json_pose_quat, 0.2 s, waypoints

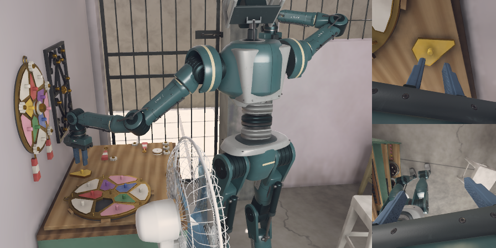R 285 -304 455, 0 0 -100, 0 -100 0, 110. L 335 659 73, 0 1 -100, 81 58 1, 34. Base. Camera -1118 867 753, 84 -42 -34, -45 -89 -1
{"right": {"position": [0.285, -0.304, 0.455], "rotation": [0.000, 1.000, -0.001, 0.000], "gripper": 0.110}, "left": {"position": [0.335, 0.659, 0.073], "rotation": [0.003, -0.456, -0.890, -0.004], "gripper": 0.034}, "base": [0.000, 0.000, 0.000]}

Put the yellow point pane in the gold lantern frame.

{"left": {"position": [0.321, 0.664, 0.069], "rotation": [0.000, -0.499, -0.867, -0.002]}}
